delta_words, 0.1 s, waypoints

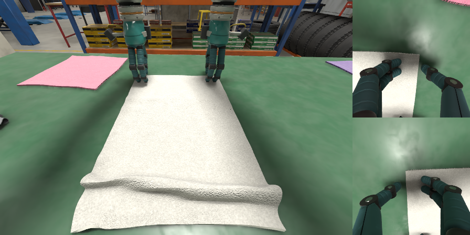R 112 201 431, -3 100 -4, 2 -4 -100, 41, tips 0 -29 145, 12 28 147, -12 28 147. L -109 201 429, 3 100 -4, 1 4 100, 41, tips 0 29 145, 12 -28 146, -12 -28 147. Base. Head 0 43. Camera 1039, 0 68 73, 100 0 0

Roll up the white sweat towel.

R left 1 down 1 away 1 tipaway 0t500500500i500501500m500500500 L left 1 down 3 tipaway 0 open 1t500500500i500499500m500500499 B499500500
